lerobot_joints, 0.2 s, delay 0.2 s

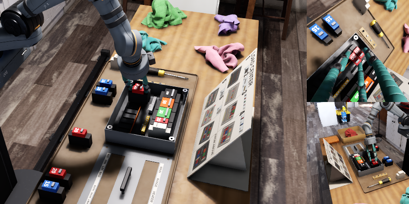R joints -31 38 43 108 32 48 -57, 556 178 942, 0 47 -88, 0 88 47, 51. Torso joints 827. Base. Camera 836 -934 1837, -15 75 -65, 97 22 3
{"j1.pos": -31.3, "j2.pos": 38.0, "j3.pos": 43.0, "j4.pos": 108.5, "j5.pos": 32.1, "j6.pos": 48.1, "j7.pos": -56.9, "grip.pos": 40, "t1.pos": 827.3, "forward.pos": 0.0, "left.pos": 0.0, "turn_left.pos": 0.0}

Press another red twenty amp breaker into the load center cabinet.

{"j1.pos": -31.4, "j2.pos": 37.8, "j3.pos": 43.6, "j4.pos": 108.2, "j5.pos": 32.3, "j6.pos": 48.0, "j7.pos": -57.4, "grip.pos": 9, "t1.pos": 827.3, "forward.pos": 0.0, "left.pos": 0.0, "turn_left.pos": 0.0}
